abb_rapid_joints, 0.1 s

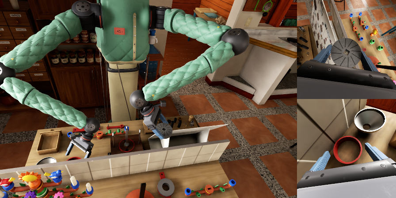R joints 61 51 -106 111 -164 87 127, 674 -347 72, 50 -50 -71, -71 -70 0, 110. L joints 98 24 -122 112 64 -98 -29, 720 120 304, 33 58 -74, 87 -49 0, 87. Torso joints 888. Base. Camera 1236 -127 975, -73 21 -65, 21 97 9
T_ROB_R: MoveAbsJ [61.0,51.1,-105.6,110.6,-163.9,87.5,126.8], vmax, fine, tool0;
T_ROB_R: g_MoveTo 110.0;
T_ROB_L: MoveAbsJ [97.9,24.0,-121.6,111.6,64.2,-97.6,-28.6], vmax, fine, tool0;
T_ROB_L: g_MoveTo 87.2;
Set_torso [887.7];
Set_base [0.0,0.0,0.0];

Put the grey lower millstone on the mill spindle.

T_ROB_R: MoveAbsJ [61.0,51.0,-105.6,110.6,-163.9,87.5,126.8], vmax, fine, tool0;
T_ROB_L: MoveAbsJ [98.0,19.8,-121.8,115.8,59.7,-95.5,-31.7], vmax, fine, tool0;
T_ROB_L: g_MoveTo 75.6;
Set_base [-0.1,0.1,0.0];
